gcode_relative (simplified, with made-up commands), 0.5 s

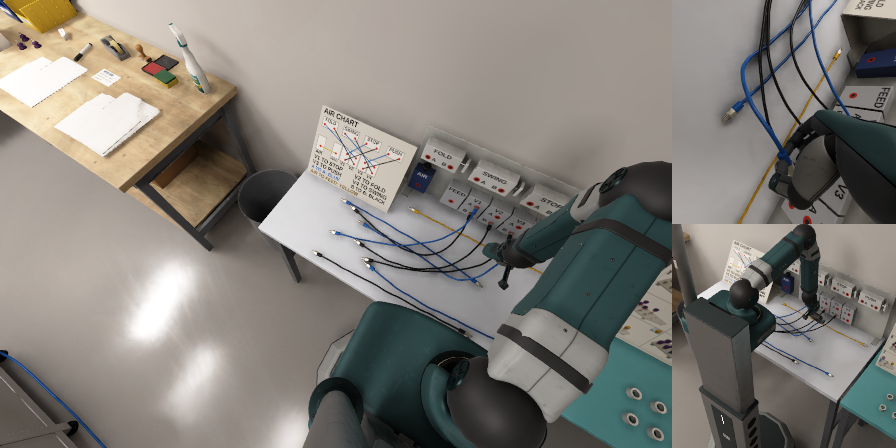R 528 -115 955, 24 -65 -72, 43 74 -53, 2, tips 17 35 105, 18 58 107, 6 45 63. Base. Camera -6 204 1846, 38 22 -90, 50 -86 0

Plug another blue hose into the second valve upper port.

G91 G1 X58.4 Y53.8 Z13.5 A-4.0 B9.1 C22.1 S0.5
M100 (index) 0.5 -1.1 -0.5
